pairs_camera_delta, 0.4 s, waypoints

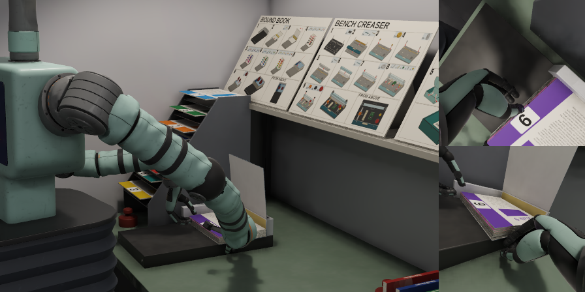R 29 282 1900, -32 70 64, 50 -45 74, 5, tips 13 30 105, 18 48 106, 3 48 105. L -84 201 1995, 68 57 46, 59 -80 12, 12, tips 13 -27 105, 18 -52 105, 4 -52 105. Base. Camera 1507, 0 -98 -20

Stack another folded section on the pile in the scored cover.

R: position x=-2 y=-2 z=+3 rotation rx=+0.0 ry=-0.2 rz=+0.0 grip=+6 thumb thumb_x=+0 thumb_y=+0 thumb_z=+0 index index_x=+2 index_y=+12 index_z=+2 middle middle_x=+0 middle_y=+0 middle_z=+0 | L: position x=-34 y=-62 z=-7 rotation rx=+5.8 ry=+1.1 rz=-2.6 grip=+1 index index_x=+0 index_y=+0 index_z=+0 middle middle_x=+0 middle_y=+0 middle_z=-1 | base forward=+0 left=+0 turn_left=+0.0
